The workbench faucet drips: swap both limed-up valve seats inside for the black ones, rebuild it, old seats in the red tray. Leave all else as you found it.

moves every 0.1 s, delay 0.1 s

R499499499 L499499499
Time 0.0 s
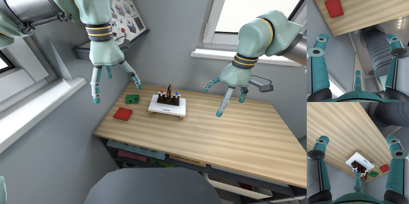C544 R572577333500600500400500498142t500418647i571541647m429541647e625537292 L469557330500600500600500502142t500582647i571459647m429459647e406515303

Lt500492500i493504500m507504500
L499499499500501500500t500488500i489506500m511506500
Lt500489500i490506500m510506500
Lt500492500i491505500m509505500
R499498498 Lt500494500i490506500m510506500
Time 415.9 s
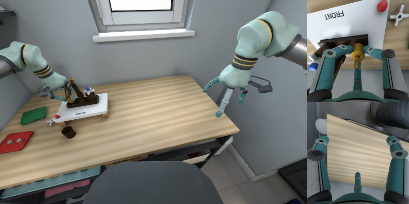C544 R572577333500600500400500498142t500418647i571541647m429541647e625537292 L390598362509599513413514452031t500524646i520489646m480488646e374544284

L501498499506564509500t500495498i493504497m508505497
L501498499503531504500t500498499i498502499m503502499
L500498499500488499500t500501500i501500500m500499500
L500499499496452494500t500502500i502499500m499499500
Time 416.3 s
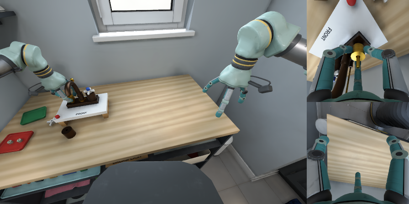C544 R572577333500600500400500498142t500418647i571541647m429541647e625537292 L390598362509599513401510493033t500525646i521489646m479487647e374543284

L500499499495436492500t500499500i500499500m502502499
L501499499495448493500t500496499i494502499m507505498
L501499499497472496500t500491497i489506496m512508495
L501498498501508501500t500491497i488506496m512508495
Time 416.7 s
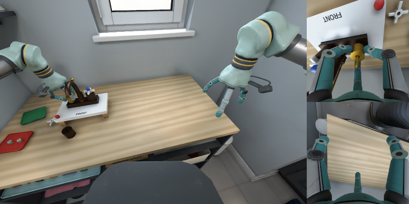C544 R572577333500600500400500498142t500418647i571541647m429541647e625537292 L390598362509599513419515444032t500525646i521488646m480487647e374545284

L501498498504540505500
L500498498506561508500t500493497i491504496m509506495
L500498499506565508500t500495498i494504497m507504497e503492502
L500498499503531504500t500498499i498501499m503501499
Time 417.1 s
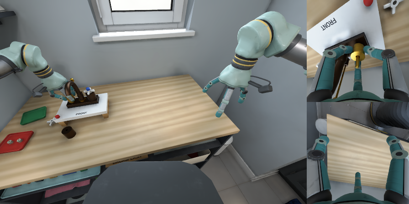C544 R572577333500600500400500498142t500418647i571541647m429541647e626537292 L390598361509599513404512476031t500524646i520488646m479488647e374544284

L500498499499488499500t500501500i501500500m500499500
L500498499496451494500t500502500i502499501m499499500
L501499499494436492500t500499500i500500501m502502499
L501499499495448493500t500495499i495503498m507505497
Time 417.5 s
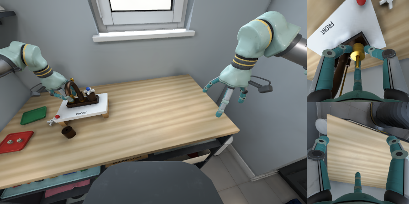C544 R572577333500600500400500498142t500418647i571541647m429541647e625537292 L390598362509599513409513461035t500526646i522488646m479487647e374544284

Lt500491497i489506495m512508494
L501499498499486498500t500489496i486508494m515510493
Li487506494m513509494
Lt500492497i490504496m510507496
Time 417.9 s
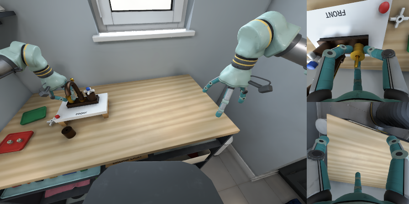C544 R572577333500600500400500498142t500418647i571541647m429541647e626537292 L390598362509599513423515438031t500524646i521489646m481488646e374544284

hold
Li489505496m511508495
Lt500491497i488505495m512509494
L501498499500504501500
L501498499502522503500i489505495
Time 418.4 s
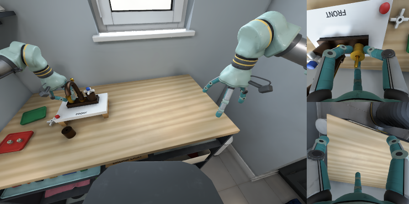C544 R572577333500600500400500498142t500418647i571541647m429541647e626537292 L390598361509599513423515438031t500524646i520489646m480488646e374544284

L501498499504544506500t500492497
L501498499506563508500i491505496m511507495
L500498499506565508500t500494498i493504497m509505496
L500498499503531504500t500498499i498501499m503502499
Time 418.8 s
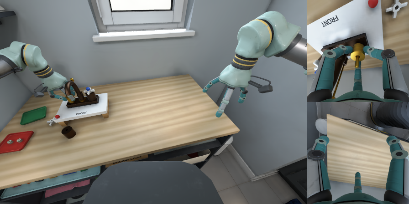C544 R572577333500600500400500498142t500418647i571541647m429541647e626537292 L390598361509599513406513467031t500524646i520488646m480489646e374544284

L500498499499488499500t500501500i501500500m500499500
L500499499496452494500t500502500i502499500m499499500
L500499499495436492500t500499500i500500501m502502499
L500499499496448493500t500495498i495503498m507505497
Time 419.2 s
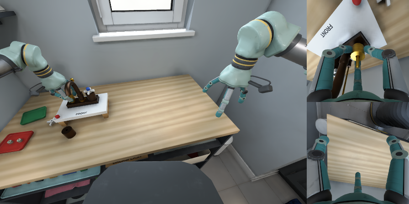C544 R572577333500600500400500498142t500418647i571541647m429541647e625537292 L390598362509599513403511479034t500526646i522488646m479487647e374544284

L500499498498472496500t500491497i489506496m512507495
L501499498501508501500t500488496i485508493m515509493
L501498498503540505500
L501498498505561508500t500489496m514510493
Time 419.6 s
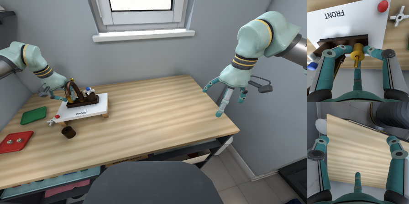C544 R572577333500600500400500498142t500418647i571541647m429541647e626537292 L390598362509599513417515446031t500524646i520488646m480488646e374545284

L501498499506565509500t500492497i490507496m511506495e503492502
L500498499503531504500t500497499i497503499m505502499
L500498499499488499500t500501500i502500500m500499500
L500498499496451494500t500502500i503499501m499498500
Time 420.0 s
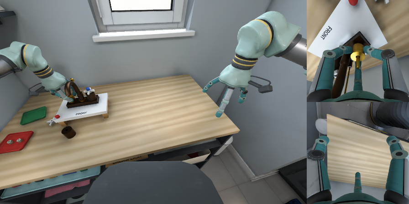C544 R572577333500600500400500498142t500418647i571541647m429541647e625537292 L390598361509599513401509496031t500524646i519487646m479489647e374543284

L501499499495436492500t500499501i500501501m501500500
L501499499496448493500t500497499i497503499m506504498
L501499499498472496500t500492497i491506496m511507495
L501499498501508501500t500490496i489506495m512508494
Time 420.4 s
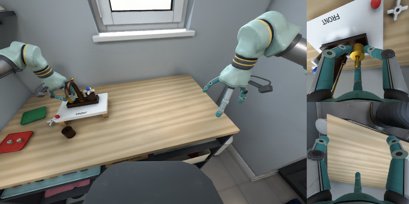C544 R572577333500600500400500498142t500418647i571541647m429541647e625537292 L390598362509599513416514448033t500525647i522488647m480488647e374544284

L501498498503539505500t500493497i491504496m509506496
L501498498505562508500i492504497m508505497
L500498498506565509500t500495498i495503498m507503497
L500498499503531504500t500498500i499502500m503501499
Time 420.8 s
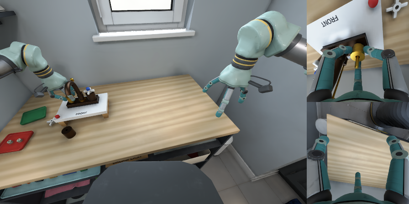C544 R572577333500600500400500498142t500418647i571541647m429541647e625537292 L390598361509599513404512476031t500524646i520487646m480489646e374543284

L500498499499488499500t500501500i501500500m500499500
L500498499496451494500t500502500i503499500m499499500
L501499499495436492500t500499500i500501501m501500500
L501499499496448493500t500497499i497502499m504504498
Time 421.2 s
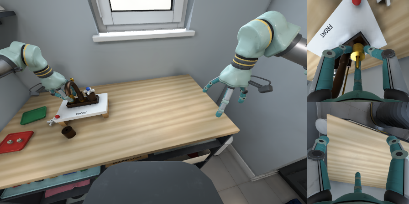C544 R572577333500600500400500498142t500418647i571541647m429541647e625537292 L390598362509599513405512470035t500526646i522487646m478487647e374544284

L501499498498472496500t500492498i491506497m511506496
L501498498501509501500t500488495i486508493m515509492
L501498498503540505500m514509493e503494503
L501498499505561508500t500491497i489506496m511508495
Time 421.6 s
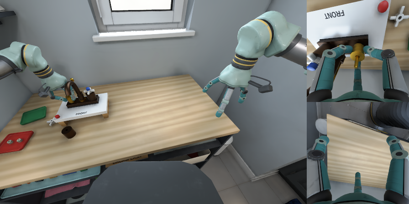C544 R572577333500600500400500498142t500418647i571541647m429541647e626537292 L390598362509599513420515442030t500524646i520489646m481488646e374545284

L501498499506564508500t500494498i493504497m509505496
L500498499503531504500t500498499i498502499m503501499
L500498499499488499500t500500499i501500500m500499500
L500498499496452494500t500502500i502499501m499498500
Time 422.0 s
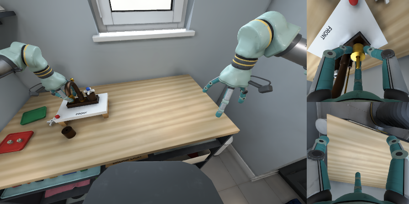C544 R572577333500600500400500498142t500418647i571541647m429541647e625537292 L390599361509599513401510496031t500524646i519488645m479489646e374543284

L501498499495436492500t500499500i500501500m502501499
L501499499496448493500t500494499i493503498m508506497
L501499499498472496500t500489496i487507494m513509494
L500499498501508501500t500487495i484508493m515510493
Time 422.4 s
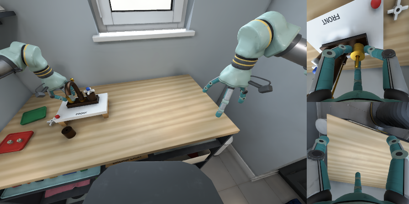C544 R572577333500600500400500498142t500418647i571541647m429541647e626537292 L390598362509599513419515444031t500524646i521488646m480488646e374545284

L500498498503539505500t500489496i486507494m513509494
L501498498505561508500t500491497i488506495m511508495
L500498499506565509500t500494498i492505497m509506496
L500498499503531504500t500498499i498502499m504502499
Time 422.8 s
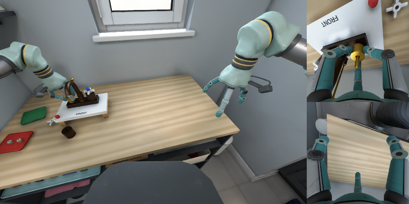C544 R572577333500600500400500498142t500418647i571541647m429541647e625537292 L390598361509599513404512476030t500524646i519488645m480489646e374544284

L500498499499488499500t500501500i501500500m500499500
L500499499496451494500t500502499i502499500m499498499e502501503
L501499499495436492500t500499500i501501501m500499500
L501499499496448493500t500499500i500501500m503502499
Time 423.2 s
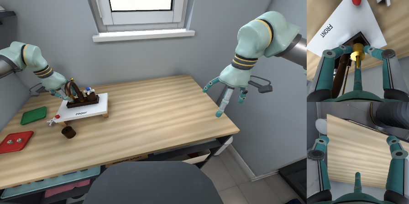C544 R572577333500600500400500498142t500418647i571541647m429541647e625537292 L390598362509599513403511478034t500525646i521487646m479488647e374544284

L501499499498472496500t500494499i493505498m509506497
L500499499501509501500t500489496i487508494m515509493
L500499498503540505500
L501498498505562508500t500493497i492504496m508506496
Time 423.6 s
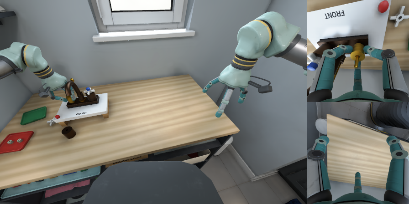C544 R572577333500600500400500498142t500418647i571541647m429541647e626538292 L390599362509599513420515442031t500524646i520489646m481488646e374544284

L501498499506564509500t500496499i495503498m506504498
L500498499503531504500t500499500i499501500m502501500
L500498499500488499500t500501500i501500501m500499500
L500499499496452494500t500502499i502499500m499499499
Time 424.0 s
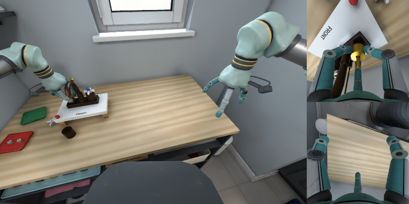C544 R572577333500600500400500498142t500418647i571541647m429541647e625538292 L390599362509599513401510496032t500525647i520488646m479488647e374543284

L500499499494436492500t500499500i500500501m500500499
L501499499495448493500t500499500i499500500m502502499
Lt500494498i492504497m508505497
L501498499499486498500t500490496i486508493m514508494
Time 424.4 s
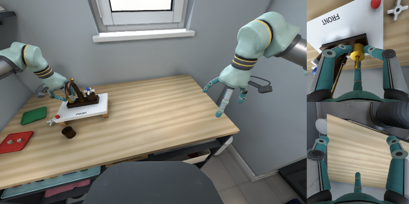C544 R572578333500600500400500498142t500418647i571541647m429541647e626538292 L390599362509599513416514448034t500525646i522487647m479487646e374545284

Lt500488495i484509492m516510492
Li485508493m514509493
Lt500489496
Li485507494m513509494
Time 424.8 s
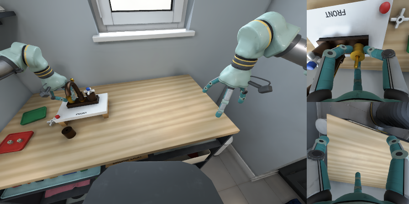C544 R572577333500600500400500498142t500418647i571541647m429541647e626538292 L390599362509599513423515438030t500524646i520489646m481488646e374545284

L501498498t500494498i490504496m508506496
L501498498501504500500m508506497
L501498498502522503500i491503497m507506497
L501498498504544506500t500494498i492503497
L500498499506563508500t500495498i493504497m508505497
L500498499506565509500t500496499i495504498m507503498
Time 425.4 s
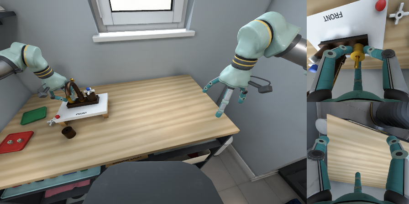C544 R572577333500600500400500498142t500418647i571541647m429541647e626538292 L390599361509599513410513459031t500524646i519488646m480489646e374544284

L500498499503531504500t500498499i499501499m503501499
L500498499499488499500t500501500i501500500m500499500e503498504
L500498499496451494500t500502500i502499500m498499500
L500498499495436492500t500499500i500501500m503501499
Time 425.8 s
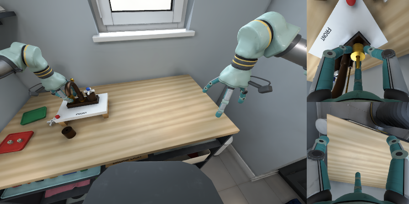C544 R572577333500600500400500498142t500418647i571541647m429541647e625538292 L390599362509599513402511486033t500525646i521488646m479488647e374544284

L501498498496448493500t500496499i494503498m507504497
L501499498498472496500t500492497i490506496m512507495
L501499498501508501500t500491497i488506496m512508495
L500499498503540505500i490505496
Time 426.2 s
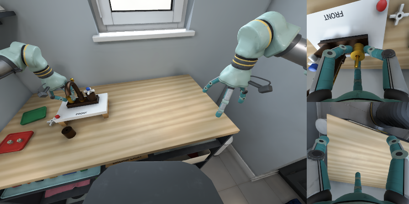C544 R572577333500600500400500498142t500418647i571541647m429541647e626537292 L390598362509599513421515441031t500524646i520489646m481488646e374544284

L500498498505561508500m511507495
L500498499506565509500t500495498i494504497m509505496
L500498499503531504500t500498499i498502499m503502499
L500498499499488499500t500501500i501500500m500499500
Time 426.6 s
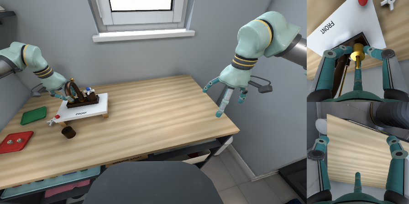C544 R572577333500600500400500498142t500418647i571541647m429541647e625537292 L390598361509599513401510492031t500524646i519488646m480489647e374543284

L500499499496451494500t500502500i502499501m499499500
L501499499494436492500t500500501i500501500m503502499
L501499499496448493500t500496499i495503498m507505497
L500499499498472496500t500492497i490506496m512507495
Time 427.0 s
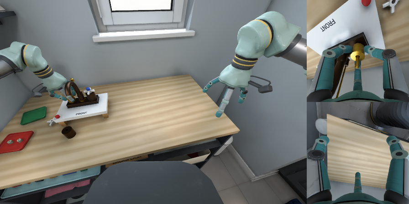C544 R572577333500600500400500498142t500418647i571541647m429541647e625537292 L390598362509599513412514454034t500526647i522488646m479487647e374545284

L500498498501508501500t500491497i489506496m512508495e502496502
L501498498504540505500t500493497i490504496m510507495
L501498498505562508500t500494498i491504497m509507496
L501498499506565509500t500496499i494503498m507504497
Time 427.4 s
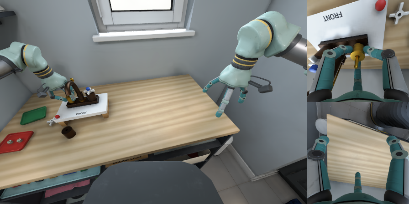C544 R572577333500600500400500498142t500418647i571541647m429541647e625537292 L390598361509599513410514459031t500524646i520488646m480488647e374543283

L500498499503531504500t500498499i499501499m503501499
L500498499499488499500t500500499i501500500m500499500
L500499499496451494500t500502500i502499501m499498500
L500499499494436492500t500499500i500500501m503502499
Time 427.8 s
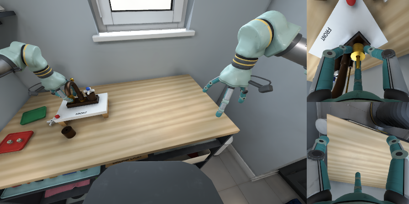C544 R572577333500600500400500498142t500418647i571541647m429541647e625537292 L390598362509599513401511487033t500525646i521488646m479487647e374543284

L501499499496448493500t500496499i495503498m507505497
L501499499498472496500t500491497i489506495m512508494
L501499498501508501500t500491497i489506495m512508494
L501498498504539505500m510507495
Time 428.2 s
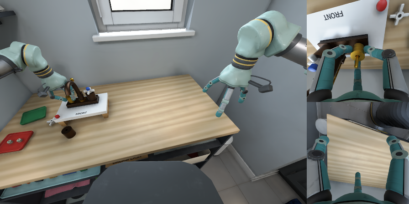C544 R572577333500600500400500498142t500418647i571541647m429541647e625537292 L390598362509599513421515441031t500524646i521489646m481488646e374544284

L501498498505561508500
L500498498506565509500t500494498i493504497m508505497
L500498499503531504500t500498499i498502499m503502499
L500498499499488499500t500501500i502501500m501499500
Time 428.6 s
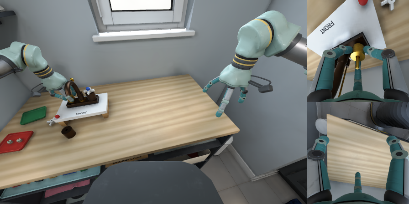C544 R572577333500600500400500498142t500418647i571541647m429541647e625537292 L390598361509599513401510492032t500525646i519487645m479489647e374543284

L500498499496452494500t500502500i503501501m500497500e502501503
L500499498494436492500t500499500i500502500m503501499
L501499498496448493500t500494499i494504498m508505497
L501499499498472496500t500490497i488507495m514509494
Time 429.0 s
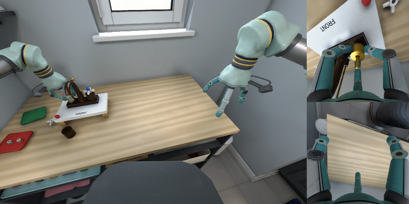C544 R572577333500600500400500498142t500418647i571541647m429541647e625537292 L390599362509599513412514454034t500525646i521488646m479487647e374544284

L501499499501509501500t500488495i484508493m517511491
L501499498503540505500t500489496i486506494m514511493
L501498498505561508500t500491497i488505495m511510494
L500498499506564508500t500494498i493504497m509506496
